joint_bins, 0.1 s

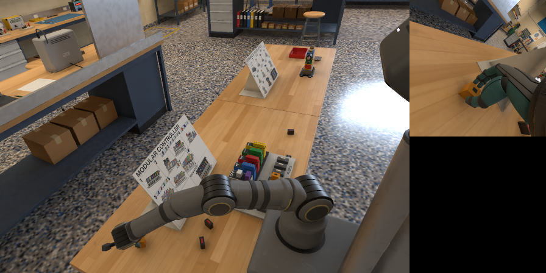R joints -33 68 -6 56 -36 62 110, 584 183 40, 0 0 -100, 50 -87 -1, 32, tips 13 17 104, 18 61 105, 4 62 105. Torso joints 583. Base. Camera 80 533 889, 38 -71 -60, -90 -43 -7

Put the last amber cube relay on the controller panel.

128 128 128 128 128 128 128 74 128 133 127 128 126 127 128 127 127 128 128 128 128
